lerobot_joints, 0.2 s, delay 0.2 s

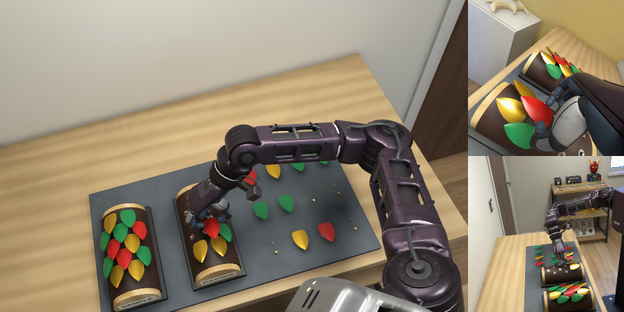R joints 64 47 -66 109 91 -65 -5, 444 -63 119, -19 9 -98, 43 90 0, 16, tips 14 19 91, 14 58 92, 5 38 54, -9 35 48, -18 35 44. Torso joints 680. Base. Camera 70 112 961, 46 -32 -83, -66 -75 -8
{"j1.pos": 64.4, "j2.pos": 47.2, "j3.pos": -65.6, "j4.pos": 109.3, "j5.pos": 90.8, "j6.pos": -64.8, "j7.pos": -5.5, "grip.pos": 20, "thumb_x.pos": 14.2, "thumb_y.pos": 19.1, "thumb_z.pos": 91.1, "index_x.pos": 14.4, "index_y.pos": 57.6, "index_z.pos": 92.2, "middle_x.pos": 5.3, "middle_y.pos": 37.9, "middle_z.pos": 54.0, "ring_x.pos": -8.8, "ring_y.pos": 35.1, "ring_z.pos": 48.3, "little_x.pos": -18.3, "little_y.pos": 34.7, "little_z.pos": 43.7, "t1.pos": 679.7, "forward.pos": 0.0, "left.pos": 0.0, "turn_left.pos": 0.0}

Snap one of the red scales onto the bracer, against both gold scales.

{"j1.pos": 63.3, "j2.pos": 44.4, "j3.pos": -66.6, "j4.pos": 106.6, "j5.pos": 88.4, "j6.pos": -63.3, "j7.pos": -5.8, "grip.pos": 1, "thumb_x.pos": 13.9, "thumb_y.pos": 21.3, "thumb_z.pos": 89.6, "index_x.pos": 15.2, "index_y.pos": 52.4, "index_z.pos": 90.4, "middle_x.pos": 5.3, "middle_y.pos": 37.4, "middle_z.pos": 54.7, "ring_x.pos": -8.4, "ring_y.pos": 34.7, "ring_z.pos": 48.8, "little_x.pos": -18.0, "little_y.pos": 34.8, "little_z.pos": 43.6, "t1.pos": 679.7, "forward.pos": 0.1, "left.pos": 0.2, "turn_left.pos": 0.0}
